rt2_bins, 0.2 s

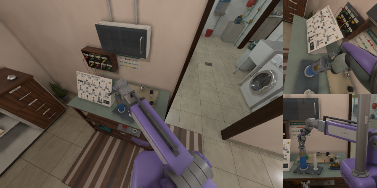R 538 408 248, -1 0 -100, 81 58 -1, 0, tips 14 41 121, 25 61 123, 4 46 117, -8 29 64, -17 31 57. Base. Head 4 49. Camera 33 177 864, 65 4 -76, 7 -100 0

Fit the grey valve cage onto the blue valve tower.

0 128 128 125 128 128 128 254 128 125 129 128 128 127 128 130 129 128 128 128 128 128 128 128 128 128 128 128
